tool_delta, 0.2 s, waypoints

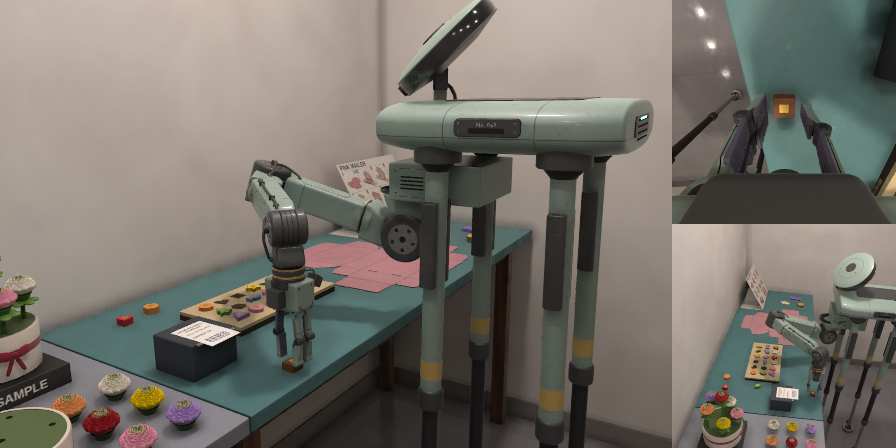R -96 492 1097, 0 100 0, -77 0 64, 43. Base. Camera 1331, 0 22 98, 100 2 0

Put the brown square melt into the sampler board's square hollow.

R500500511500500500482 B500500500
